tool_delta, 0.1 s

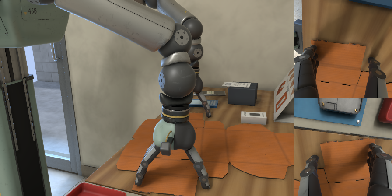R 41 356 561, -7 100 2, -97 -7 22, 126, tips 0 -76 145, 23 74 147, 0 74 147, -23 74 147. L 145 357 1012, -7 100 2, 98 7 -21, 126, tips 0 77 144, 23 -74 147, 0 -74 147, -23 -74 147. Base. Camera 1135, -1 28 96, 100 5 0

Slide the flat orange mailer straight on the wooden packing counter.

R498513502499500501500t500501501i500500500m500500500r500500500 L501495502502500502500t500498501 B500500500
